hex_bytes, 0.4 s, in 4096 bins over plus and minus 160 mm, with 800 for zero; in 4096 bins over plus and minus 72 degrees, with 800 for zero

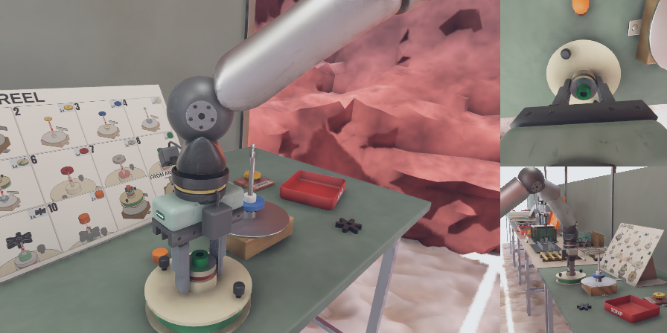R -53 286 372, 0 100 0, 72 0 70, 45. Camera 333, 2 32 95, 100 -6 0

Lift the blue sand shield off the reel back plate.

8007FF7DA80080080075B
